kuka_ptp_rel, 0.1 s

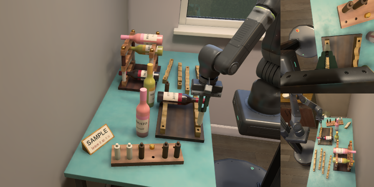R joints -41 24 116 0 40 129, 347 164 166, 0 0 -100, 100 5 0, 9. Torso joints 486. Base. Camera 452 985 757, 15 -82 -55, -98 -19 1

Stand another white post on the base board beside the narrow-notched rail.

PTP_REL {A1 0.03, A2 0.64, A3 0.19, A4 0.00, A5 -0.82, A6 -0.03}
GRIP(0.0)
